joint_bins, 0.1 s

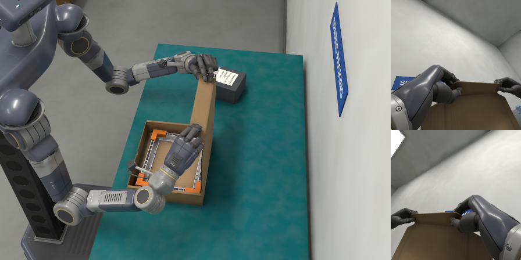R joints 29 26 -17 90 119 -57 -62, 540 -121 317, 42 90 -11, 27 -1 96, 0, tips 20 44 123, 22 57 126, 8 54 125, -10 43 56, -22 41 51. L joints 42 31 -40 89 132 -49 -69, 544 103 317, 40 -91 -11, -27 -1 -96, 0, tips 21 -44 122, 25 -56 127, 4 -52 126, -10 -43 56, -22 -42 51. Torso joints 521. Base. Camera 659 -1021 1295, -9 68 -73, 99 13 0

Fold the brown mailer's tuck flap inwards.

124 128 132 118 138 119 108 0 127 127 128 128 128 128 128 128 128 128 128 128 128 128 128 122 128 133 117 135 117 110 0 127 128 128 129 127 129 128 128 128 128 128 128 128 128 128 128 128 128 128
